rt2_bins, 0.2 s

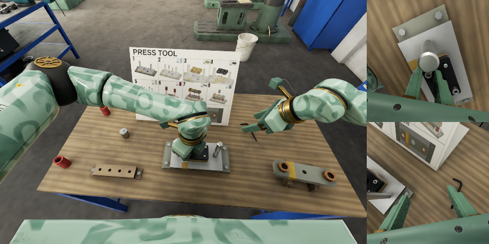R 420 -236 142, 36 35 -87, 71 -71 1, 70. L 337 -20 70, 1 1 -100, 77 -64 0, 21. Base. Head 0 54. Camera 124 0 551, 59 0 -81, 0 -100 0

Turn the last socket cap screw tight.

0 128 128 128 128 128 128 93 128 128 128 128 128 194 207 128 128 128 128 128
